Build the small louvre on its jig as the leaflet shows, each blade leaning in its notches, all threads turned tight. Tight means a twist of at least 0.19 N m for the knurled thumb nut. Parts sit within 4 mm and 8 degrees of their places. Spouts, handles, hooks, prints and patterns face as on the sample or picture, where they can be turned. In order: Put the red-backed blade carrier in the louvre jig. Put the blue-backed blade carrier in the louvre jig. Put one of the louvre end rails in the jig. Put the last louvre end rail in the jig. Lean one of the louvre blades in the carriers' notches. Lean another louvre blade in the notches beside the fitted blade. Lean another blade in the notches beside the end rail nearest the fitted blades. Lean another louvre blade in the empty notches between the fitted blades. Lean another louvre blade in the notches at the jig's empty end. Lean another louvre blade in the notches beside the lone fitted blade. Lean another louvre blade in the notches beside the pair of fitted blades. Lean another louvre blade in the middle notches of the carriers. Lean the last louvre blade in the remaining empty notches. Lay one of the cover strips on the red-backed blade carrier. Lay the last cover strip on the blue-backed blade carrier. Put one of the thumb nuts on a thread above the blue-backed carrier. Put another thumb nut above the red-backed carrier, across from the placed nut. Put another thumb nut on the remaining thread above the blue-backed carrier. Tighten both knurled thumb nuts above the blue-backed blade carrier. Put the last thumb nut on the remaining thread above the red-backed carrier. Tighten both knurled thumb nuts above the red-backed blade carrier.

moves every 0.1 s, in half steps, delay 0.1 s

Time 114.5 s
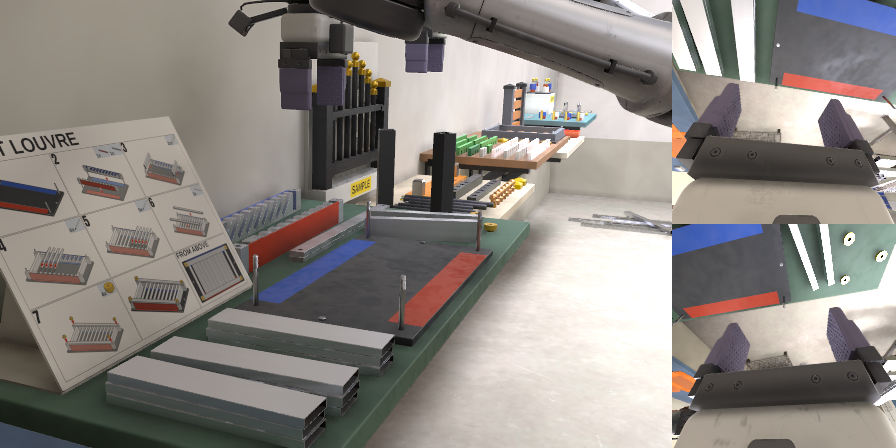C513 R543508600500600500540500591094e623474614 L494517494500600500541500591094e510483415

hold
B500500505
B500500518
B500500535
B500500550
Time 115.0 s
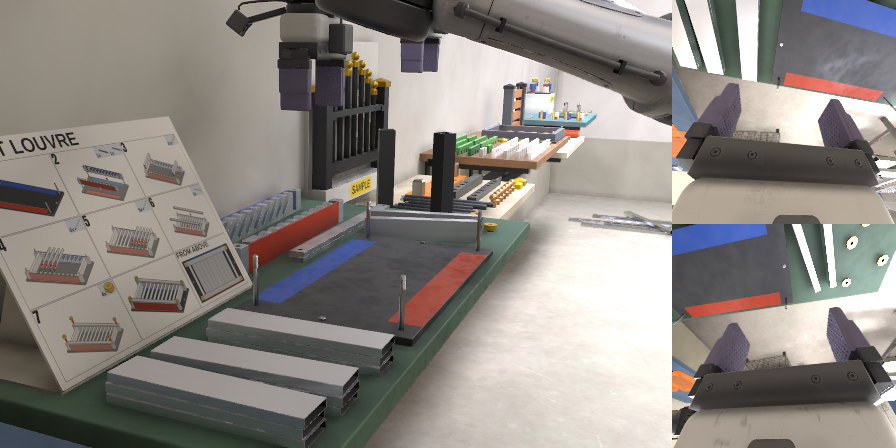C513 R539508597500600500537500593094e620474614 L494517490500600500537500593094e511483412

B500500561
B500500567
B500500568
B500500562
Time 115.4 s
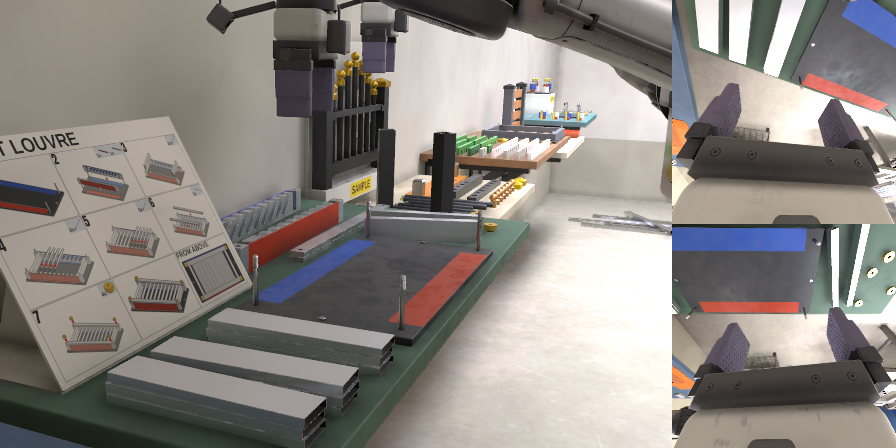C513 R518508578500600500520500598094e596474609 L493517464500600500520500598094e523483392

B500500552
B500500538
B500500522
hold
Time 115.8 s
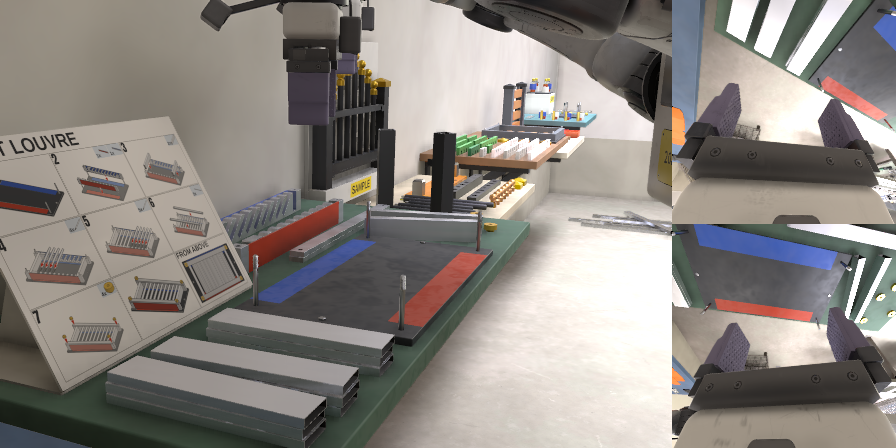C513 R504508560500600500506500600094e575474602 L496517444500600500506500600094e537483376

hold
hold
hold
hold
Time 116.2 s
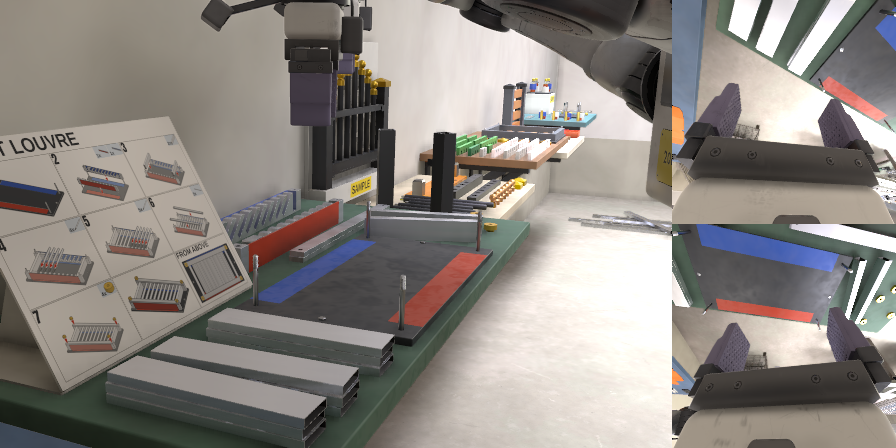C513 R504508560500600500506500600094e573474601 L496517444500600500506500600094e538483375

R495512509500498500460 L494514494500502500472
R491526518500494500460 L487532487500504500500
R487544529500484500460 L474558473500512500500
R481554535500472500500 L464578462500520500500
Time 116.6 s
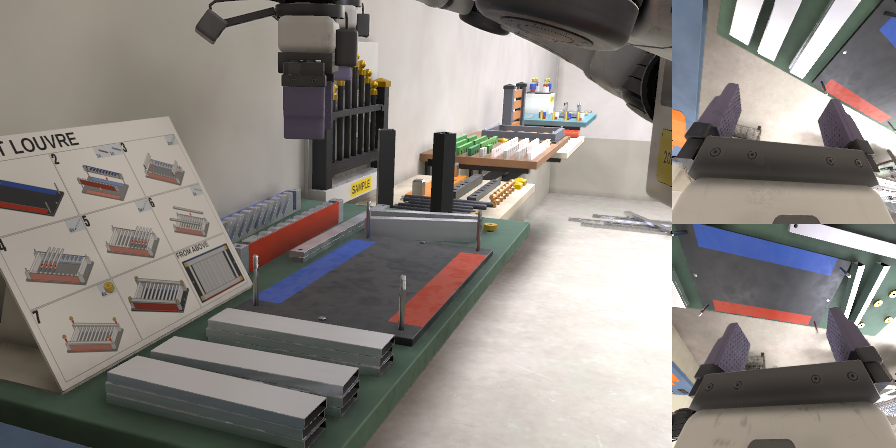C513 R503511563500600500502500600089e573476602 L494522442500600500508500600093e538485374

R478560540500464500460 L459592459500524500500
R480558541500462500466 L458594458500524500500e497550486
R480558541500464500500 L458596458500524500500e497546489
R478558540500464500500 L458594458500524500500e498546492
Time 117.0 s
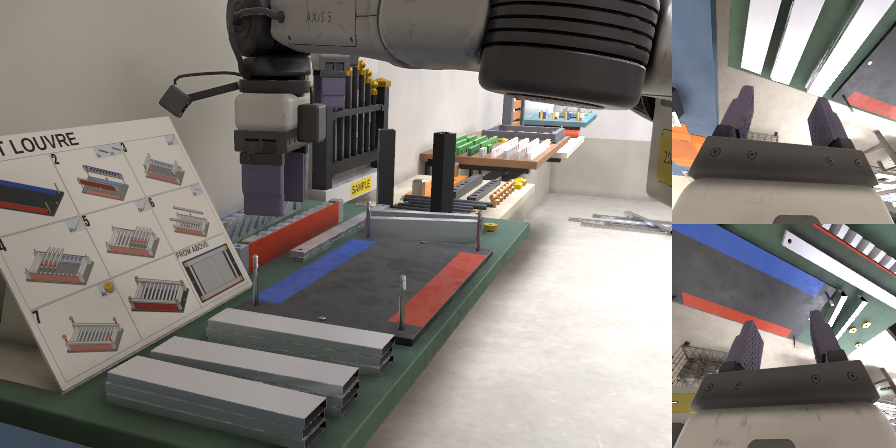C513 R498524571500600500477500597053e573483604 L485541433501600500525500597066e537495371

R478560540502462501500 L459592459499524502500e499546495
R480560541502462501500 L463584461501522503500e497542498
R480558541500462500500 L473562472500514500500
R480558541500462500500 L483538482
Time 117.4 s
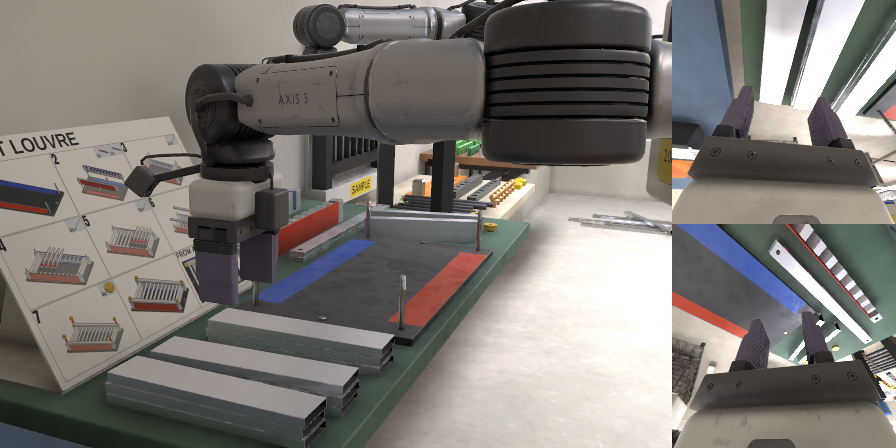C513 R494536580500600500451500587041e571489606 L477559425500600500541500591066e537505370

R478560540500462500500 L491518492
R479558539499464502500
R479558539499464502500
R480558541502462501500
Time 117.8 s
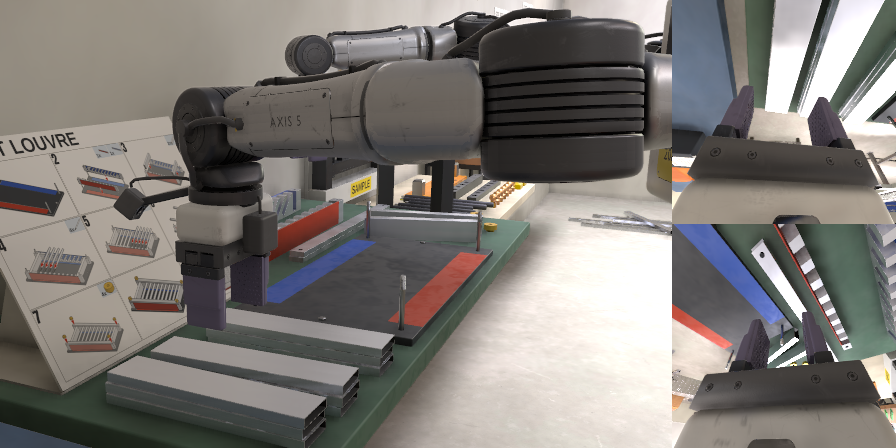C513 R489549588500600499429500571041e569495605 L475563423501600500542500591066e536507370

R480558541502462501500
R479560539500462500500 L500500500
R481562535500464500500e479528485
R483560532500470500500e482526484
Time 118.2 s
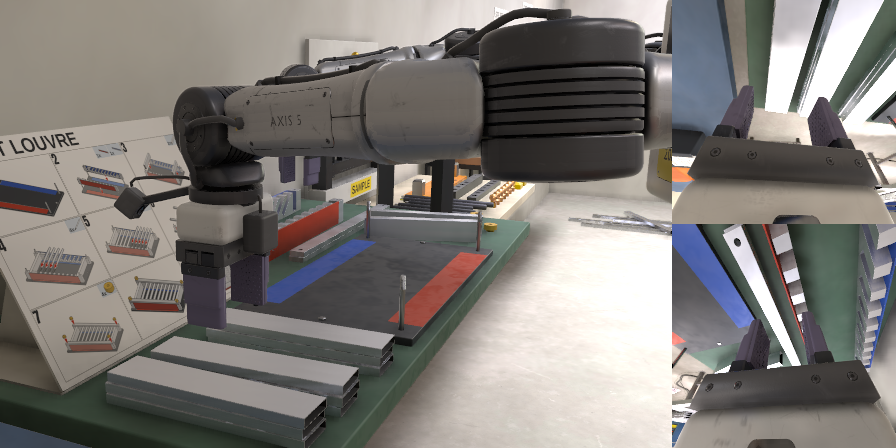C513 R485562597500600500413501548041e566502604 L475563423500600500542500591066e536507370

R489548522502482501500
R494534510502492501500
R497520505
hold
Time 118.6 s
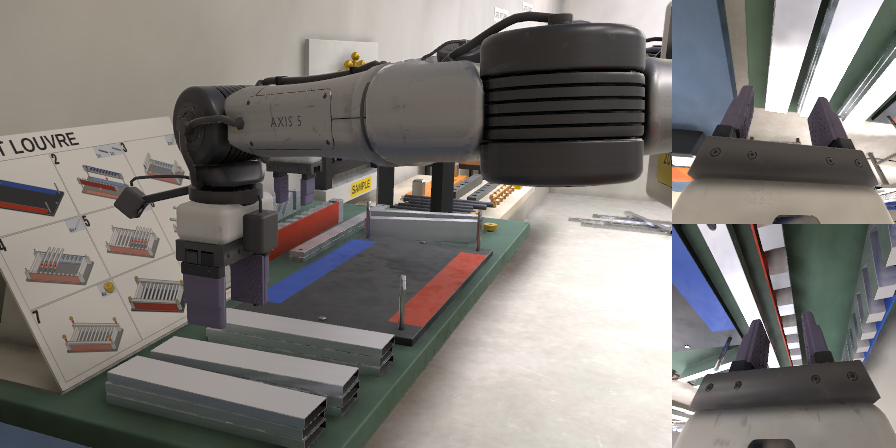C513 R483571601500600500407500538041e563507601 L475563423500600500542500591066e536508370

R500500500
hold
R500502500
R500512500
R500526500
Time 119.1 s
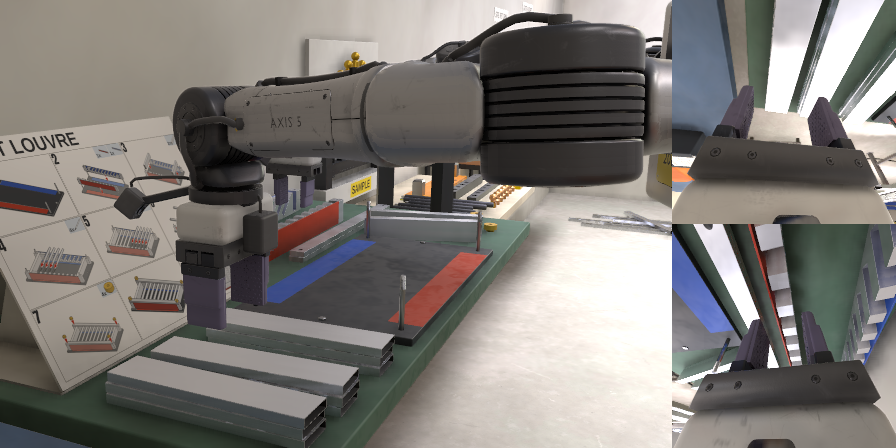C513 R483572601500600500407500538041e563507601 L475563423500600500541500591066e536508370

R498546499
R498562499 L500500500
R501562498
R503552499500500500489
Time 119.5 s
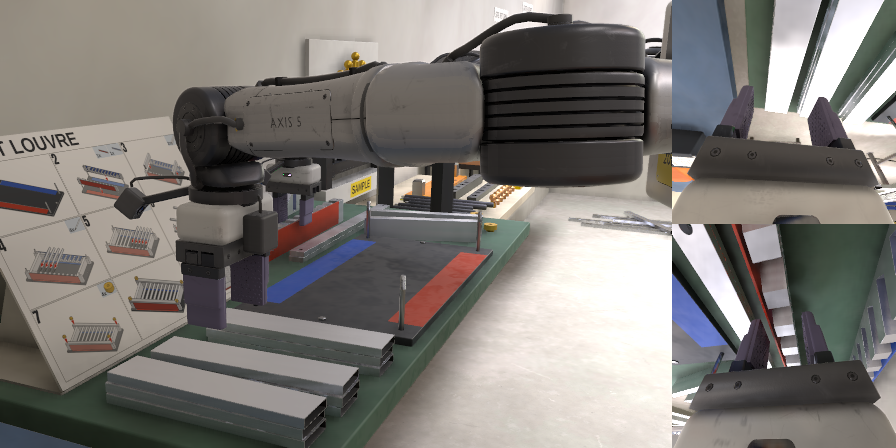C513 R483582601500600500407500538041e561512600 L475563423500600500542500591066e536508370

R499536502
R499522502e492506493
hold
R500502500
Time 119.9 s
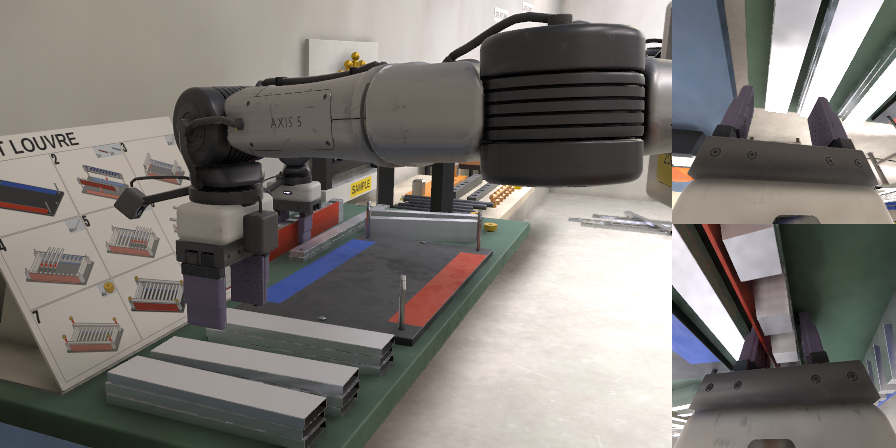C513 R483589601500600500407500538031e560516598 L475563423500600500541500591066e536508370

hold
R502500501500500500486
hold
hold
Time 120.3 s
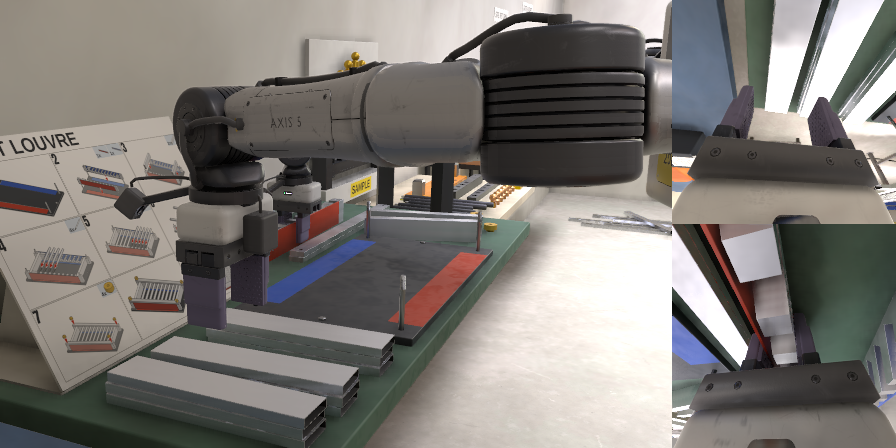C513 R483589601500600500407500538025e560516598 L475563423500600500542500591066e536508370

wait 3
R500482500
R501460498
R508426495
R521402489
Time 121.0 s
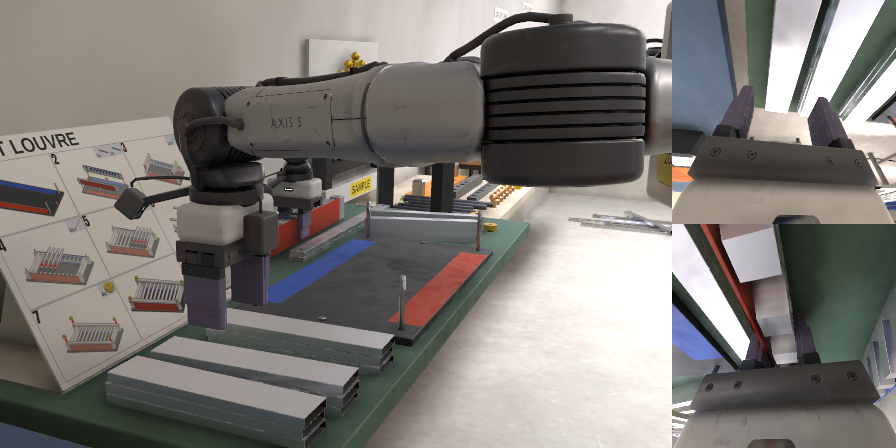C513 R483586601500600500407500538025e561514599 L476563423500600500542500591066e536508370

R546402479499500502500e556442546
R570422465e568450550 Le501494498
R588448451e575468550
R595468443e574482545
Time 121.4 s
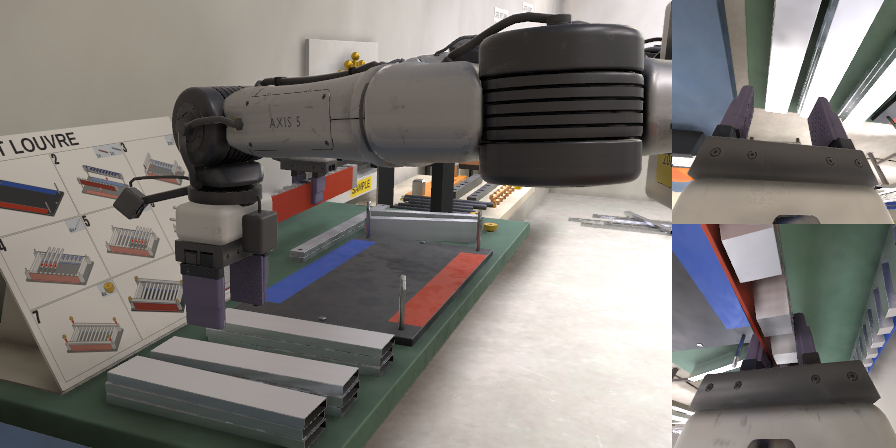C513 R492568596499600501408499538025e571504608 L475563423500600500541500591066e536508370

R594480433500500500500e563494536
R588482425e552496527
R581484416e535496516
R575484410498500499500e523492509
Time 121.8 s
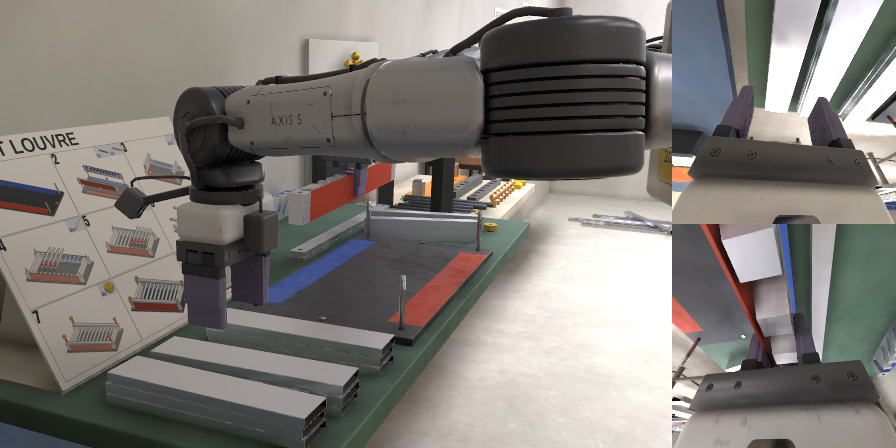C513 R511562583498600501408498538025e585501616 L476563423501600500542500591066e536507370

R570482407e510492503
R567482405499500502500e496492495
R563482400e485490493
R561484399e472484485
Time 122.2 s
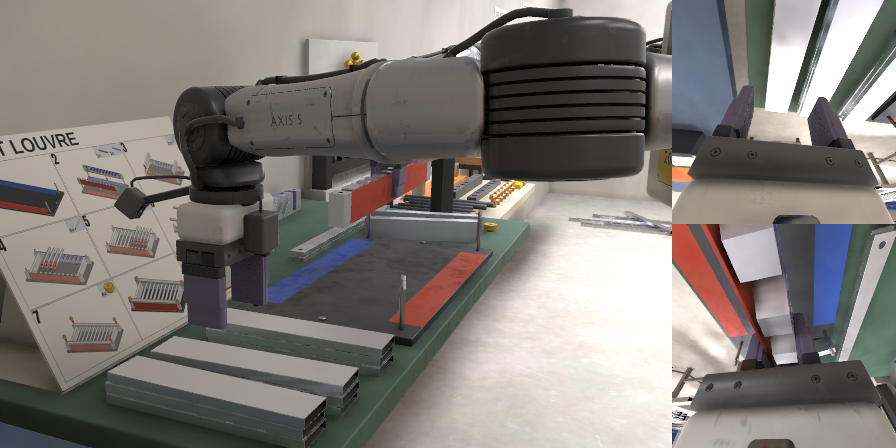C513 R527559564498600501408497539025e588500617 L475563423500600500541500591066e536507370

R559486398
R558496400500500500500
R555512405
R550528418
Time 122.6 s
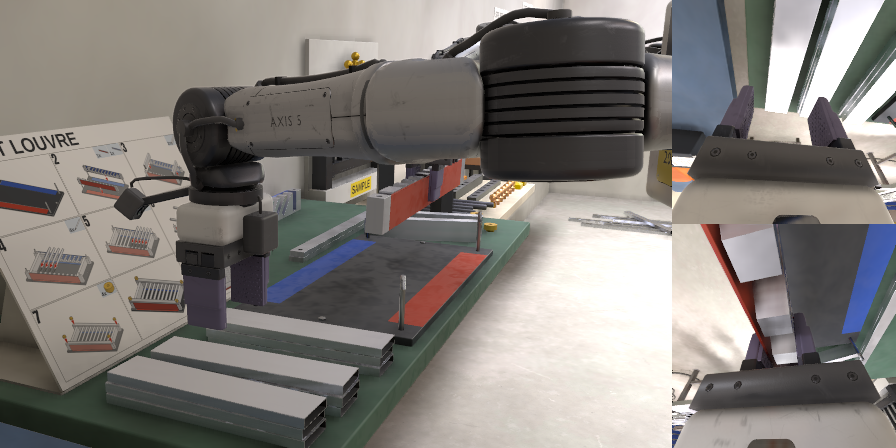C513 R539557543497600502408496540025e580497612 L475563423501600500541500591066e536507370

R532536447
R513534478
R503520495e489504491
R500506500
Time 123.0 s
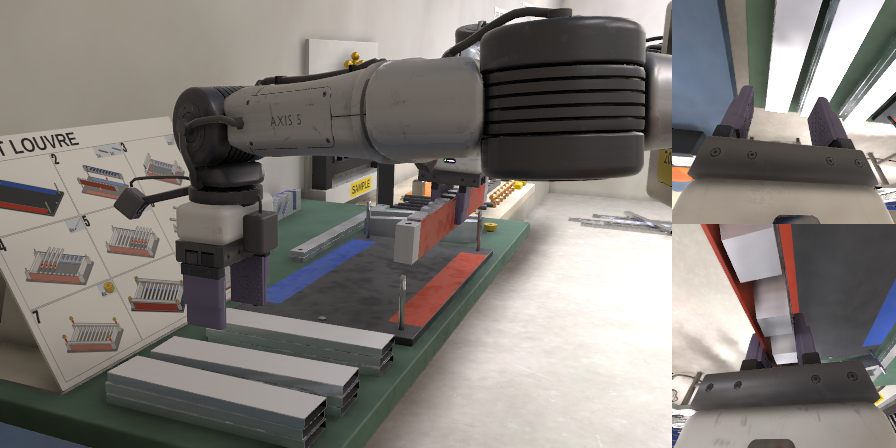C513 R546564531497600501408496539025e571499607 L475563423500600500541500591066e536507370

hold
hold
R500500500500502500500
R500504500
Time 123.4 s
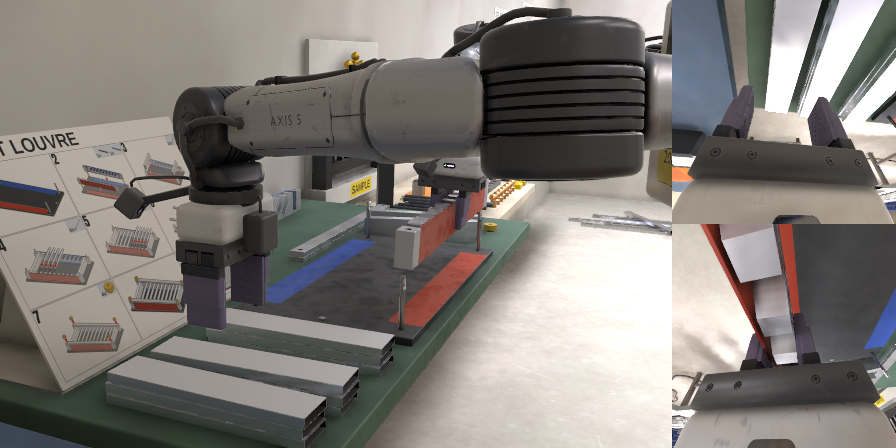C513 R547565531497600501408497539025e570498606 L475563423500600500542500591066e536507370

R500512500501502498500
R500520500
R500530500
R503536499
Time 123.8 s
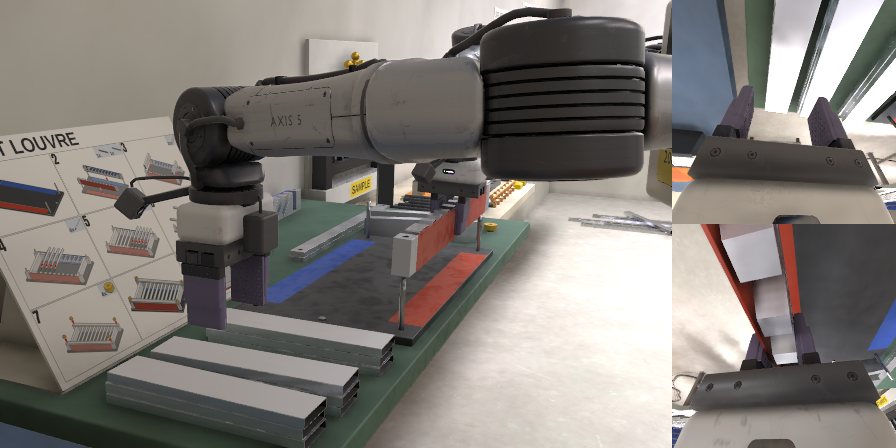C513 R547568531498600502409497541025e569500606 L475563423500600500541500591066e536507370

R503530499
R500518500
R500508500
hold
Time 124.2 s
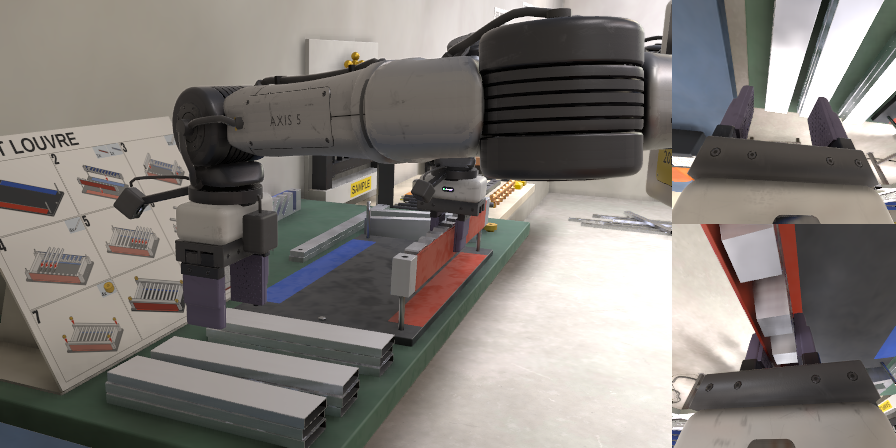C513 R547574531498600502409497541025e568504606 L475563423500600500541500591066e536507370

hold
hold
R500502500498500499500
R500510500498500496500
R499526502
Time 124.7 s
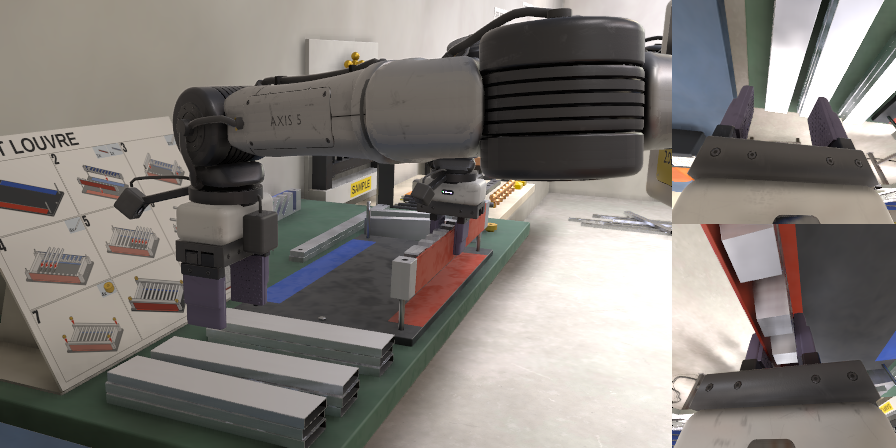C513 R547575531498600501409498541025e568504606 L475563423500600500542500591066e536507370

R497540501499500497500
R500544500
R500538500e491516492
R500524500
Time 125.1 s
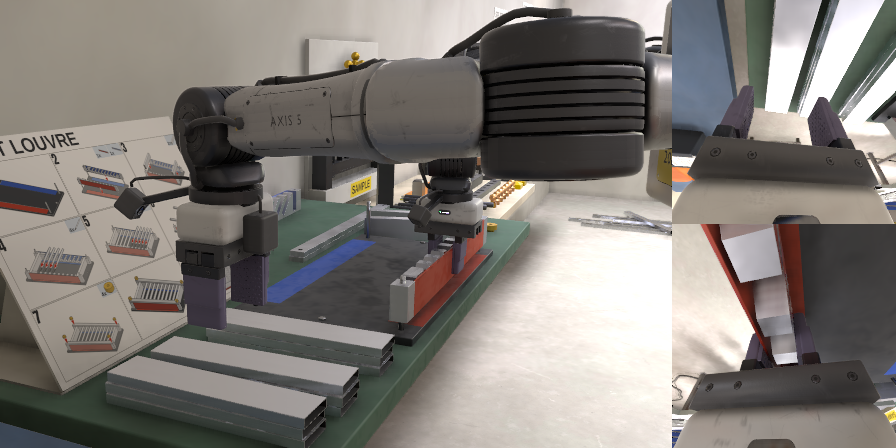C513 R547584531500600500409500541025e567509605 L475563423500600500541500591066e536507370

R499514502500500500511
R499506502
hold
R500502500
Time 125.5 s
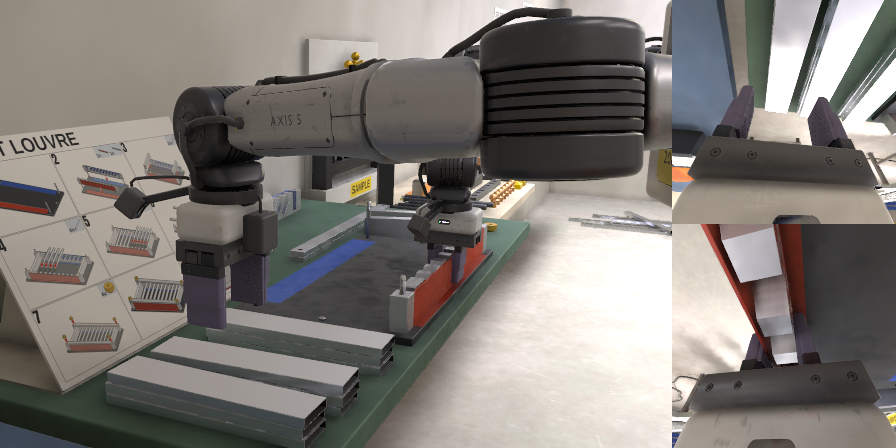C513 R546587531500600500409500541029e566510604 L475563423500600500542500591066e536507370

hold
hold
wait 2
R500486500
R500470500
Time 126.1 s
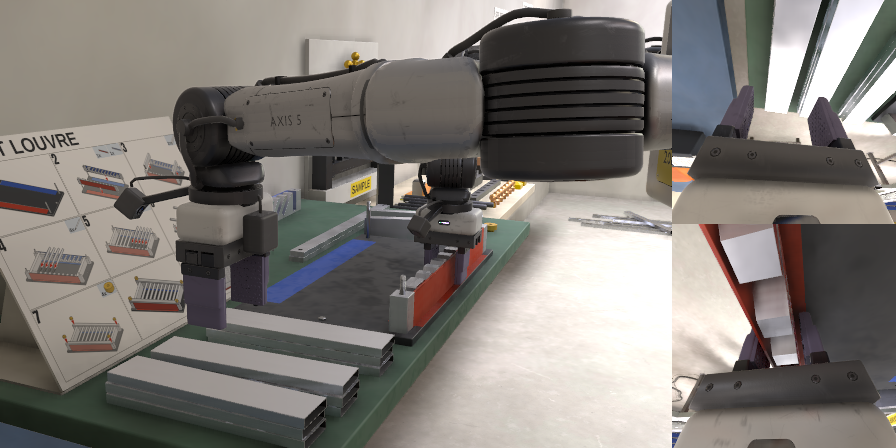C513 R547587531500600500409500541036e566510604 L475563423500600500542500591066e536507370

R500442500
R500422500
R500412500
R500418500e512452503
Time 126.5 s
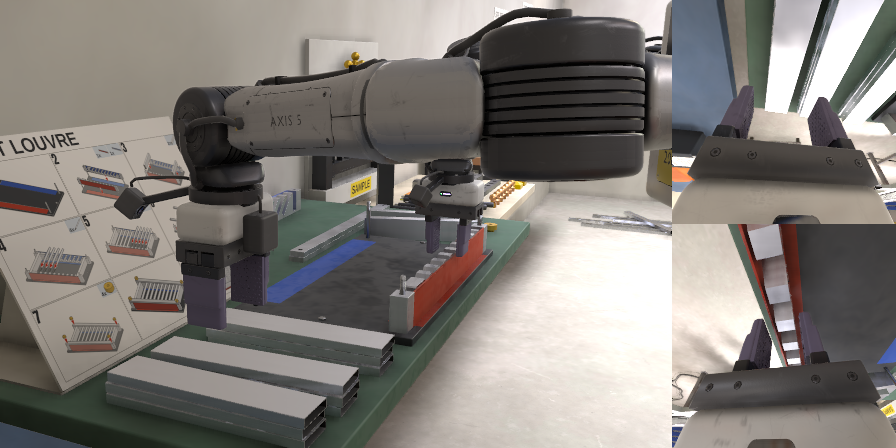C513 R546573531500600500409500541036e568505606 L475563423500600500541500591066e536507370

R500438500
R500460500
R500482500
hold
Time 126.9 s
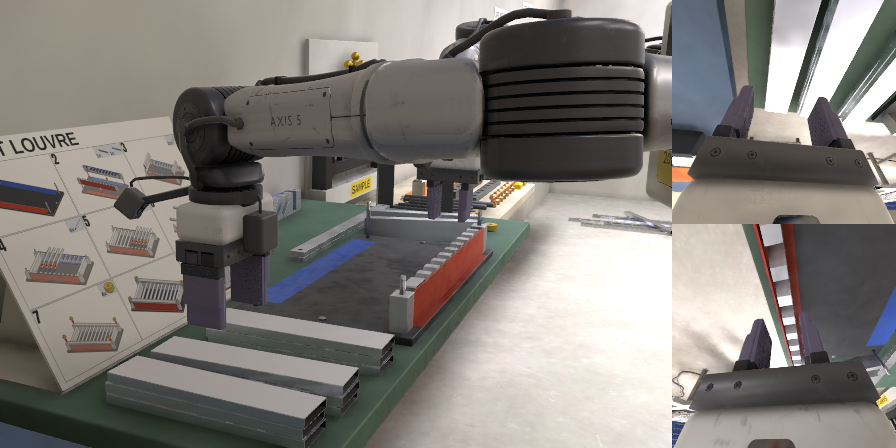C513 R546561531500600500409500541036e571497607 L475563423500600500542500591066e536507370

hold
B500500501
B502499510
B506498526
B510496544
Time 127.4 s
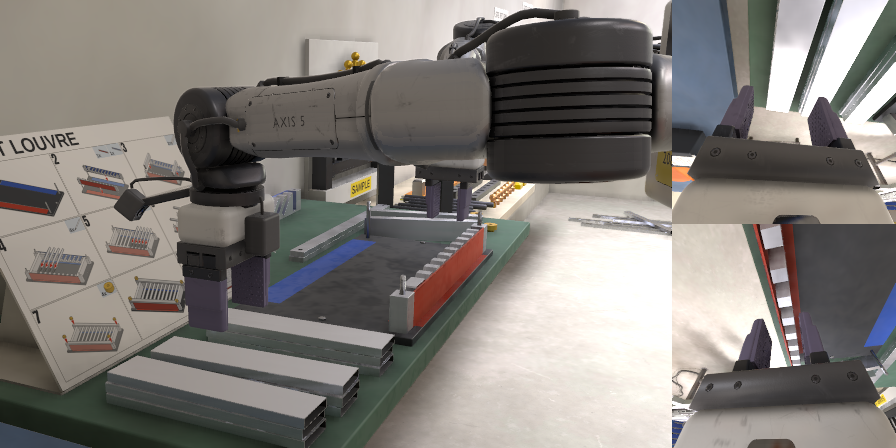C513 R545561530500600500408500539036e569497606 L476563421501600500540500592066e537507369

B512495557
B514494564
B513493563
B511493556
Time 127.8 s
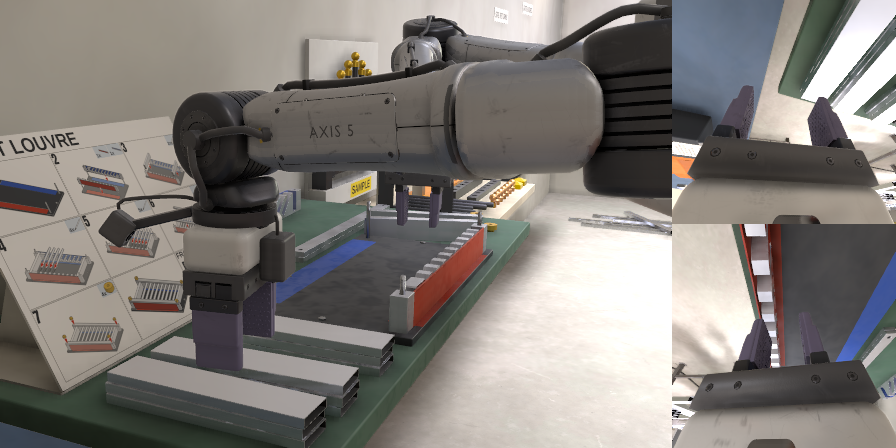C513 R531561516500600500403500523036e545497597 L481563397500600500524500597066e549507358

B509495544
B505497527
hold
hold
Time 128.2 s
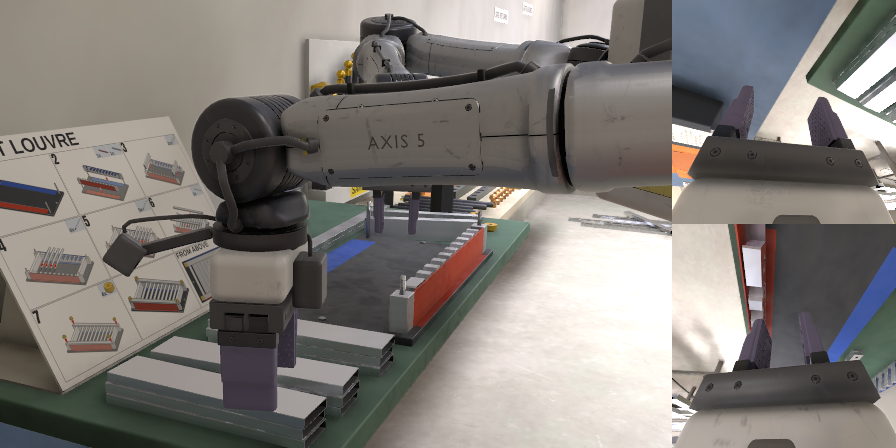C513 R523561507500600500401500512036e525497587 L487563383500600500513500599066e561507350

hold
hold
hold
hold
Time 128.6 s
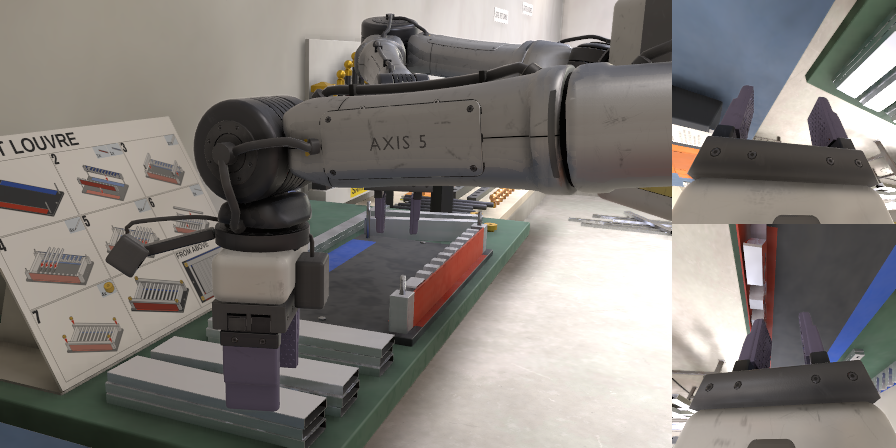C513 R524561507500600500401500512036e525497587 L488563384500600500513500599066e561507350

R502500501
hold
hold
R492500514500500500505
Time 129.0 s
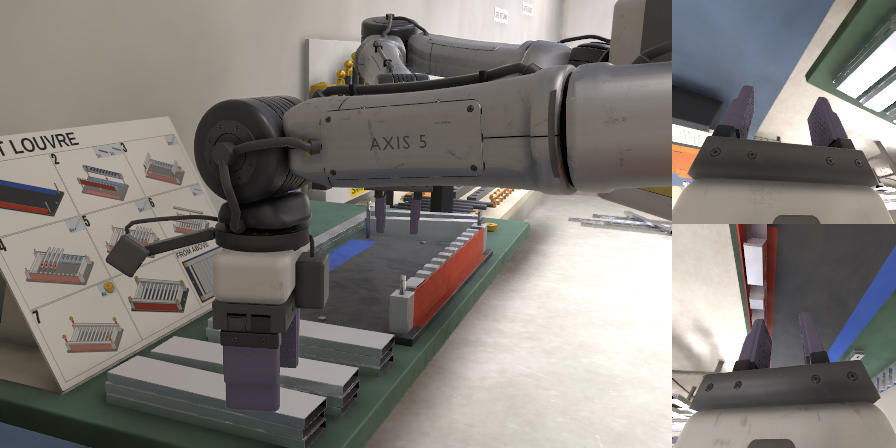C513 R524561507500600500401500512036e525497587 L488563384500600500513500599066e561507350

R484502535
R469504563500502500500
R456504584500504500500
R450504598500504500500
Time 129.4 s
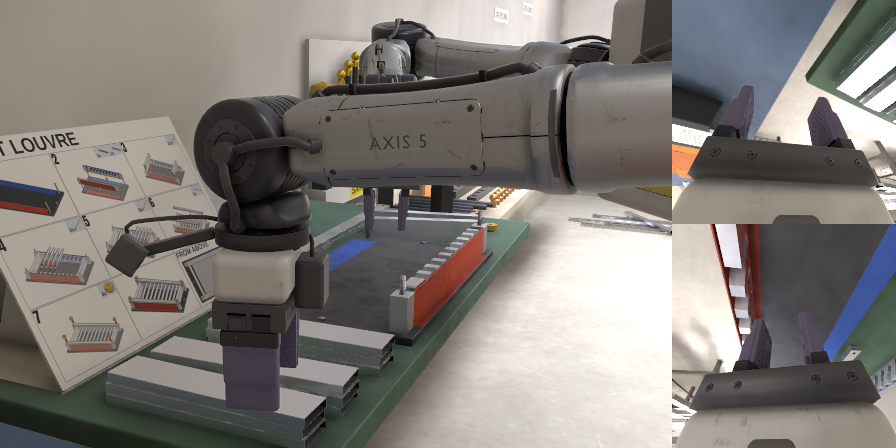C513 R519562516500600500401500513039e530499593 L488563384500600500513500599066e562507350

R448504602500506500500
R448506602500506500500e569514556
R448506602502506501500e560512543
R448504602502506501500e552514534
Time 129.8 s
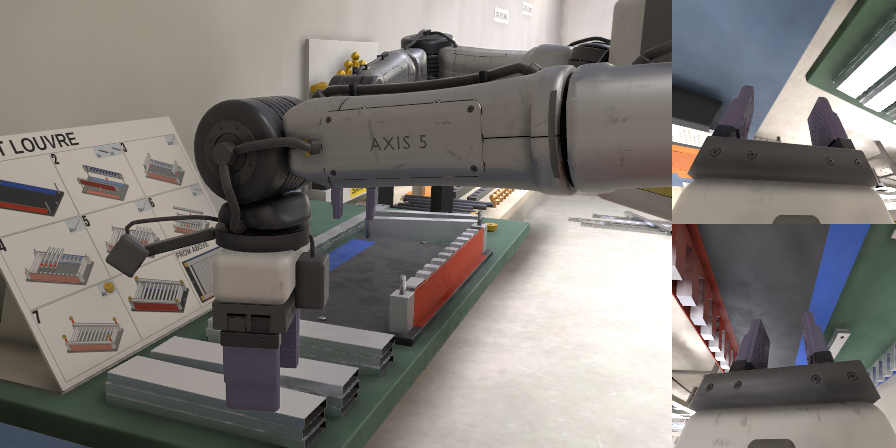C513 R508563538500600500401501517041e545503607 L488563384500600500513500599066e562507350

R448504602502506501500e546514528
R446504601500506500500e538514523
R446504601e530510516
R446504601502504501500e522506511
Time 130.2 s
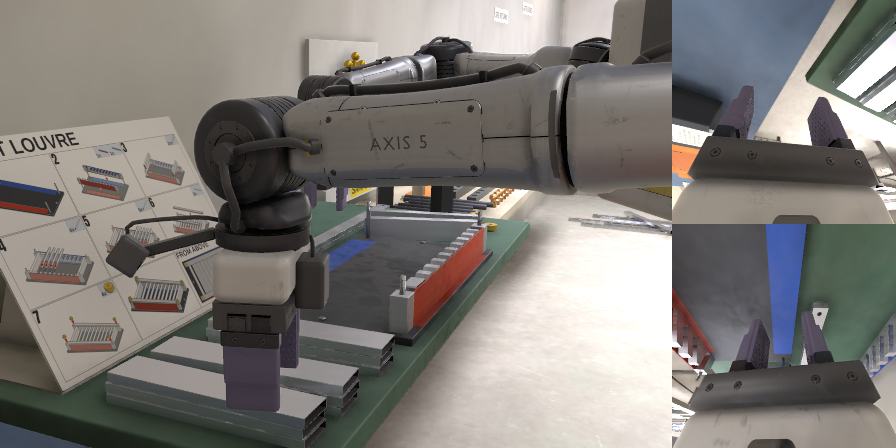C513 R497564559501600500402501521041e556506614 L488563384500600500513500599066e562507350

R446504601501506503500e515504507
R448504602502508501500
R446504601502506501500
R444504600500506500500
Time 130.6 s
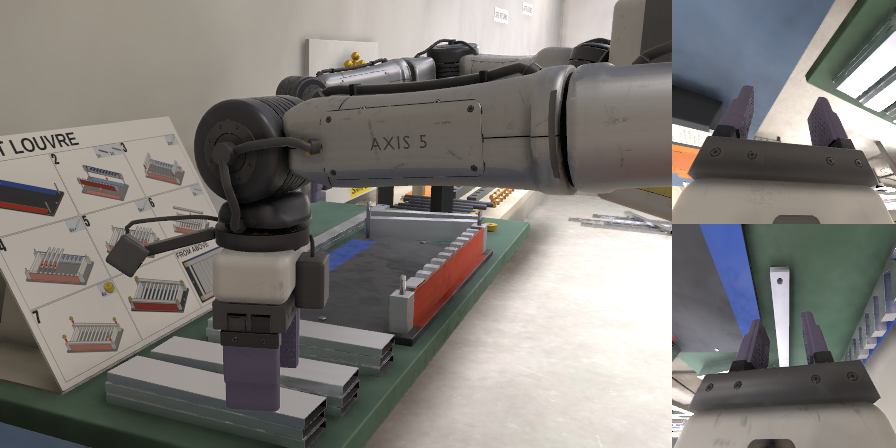C513 R486565581501600500403501525041e559507616 L488563384500600500513500599066e562507350

R444504600500506500500
R446504601502506501500
R446504601501504503500
R444504600501506503500e456492473
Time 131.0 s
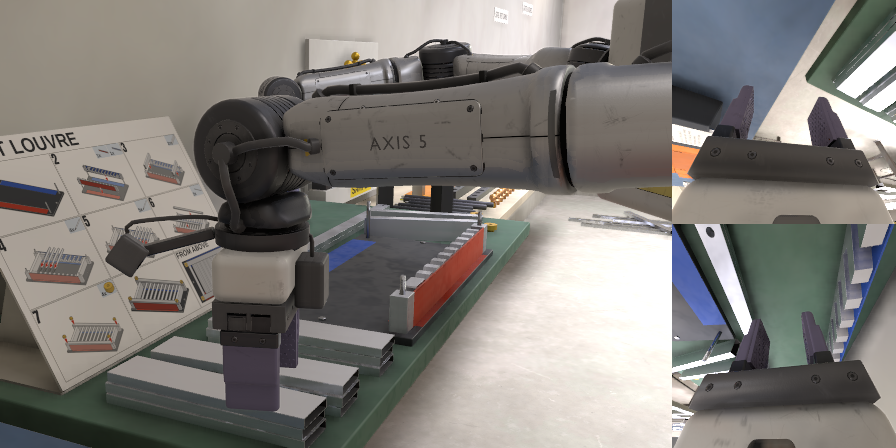C513 R475566603501600499404501529041e556507614 L488563384500600500513500599066e562507350

R445506595502506501500e442494465
R447506587502504501500e435500456
R454514580
R465520558502502501500
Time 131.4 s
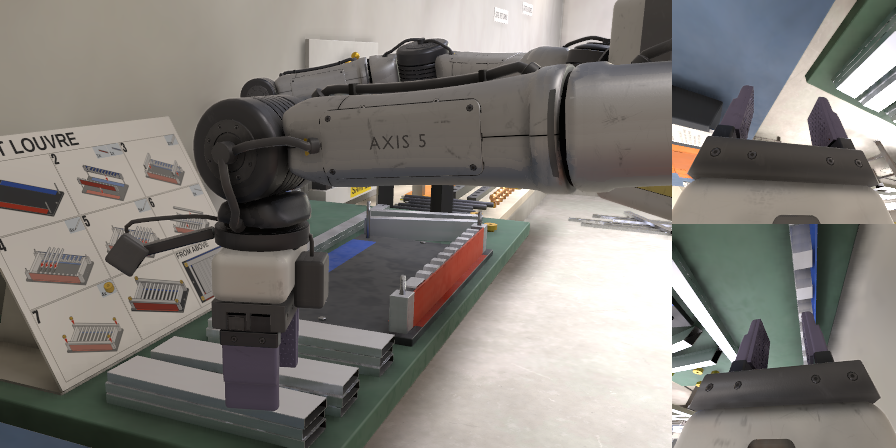C513 R464568623500600499405501532041e545506607 L488563384500600500513500599066e561507350

R479526531
R489520510
hold
hold
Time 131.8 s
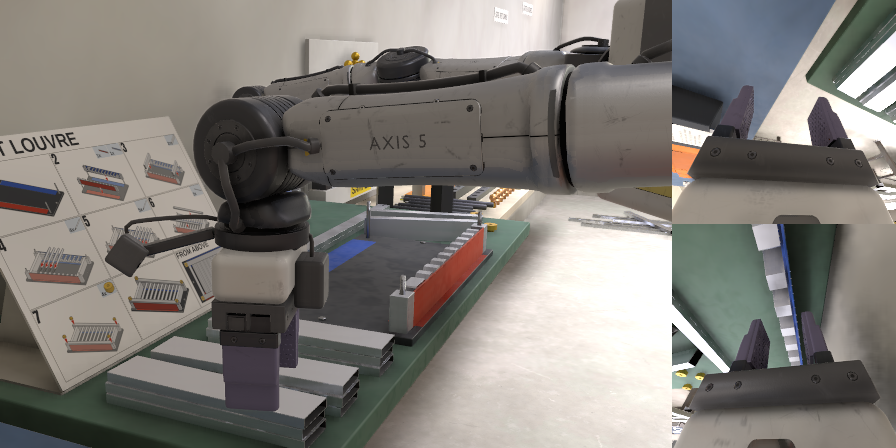C513 R461572629500600499406500533041e535511599 L488563383500600500513500599066e561507350

R497500501
hold
hold
R501512498
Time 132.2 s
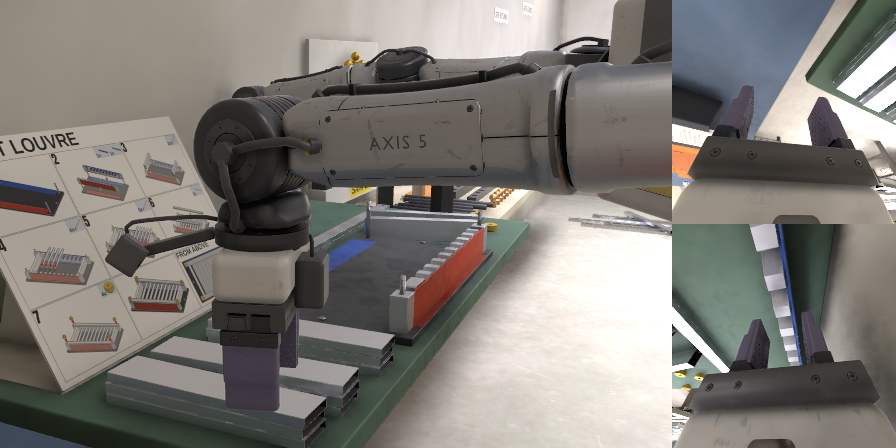C513 R460572629500600500406500533041e535511599 L488563384500600500513500599066e561507350

R500526500
R498548499
R498562499
R498562499
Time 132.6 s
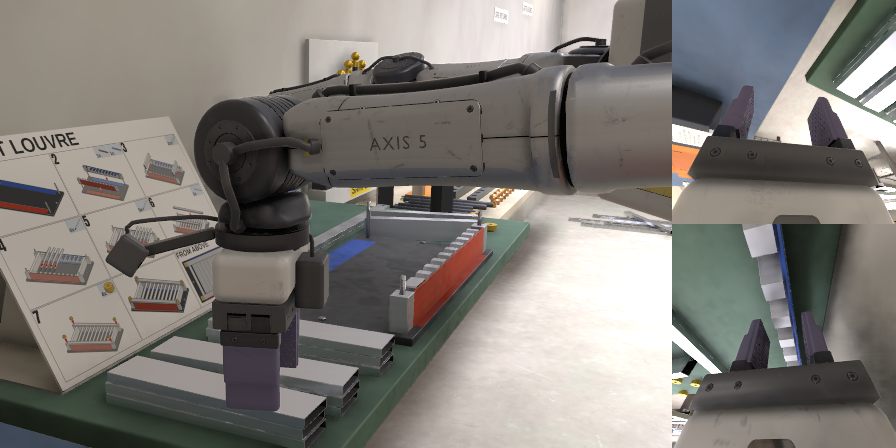C513 R460579629500600500406500533041e534514598 L488563384500600500513500599066e562507350

R500552500502500501489
R500536500
R500520500
R500508500
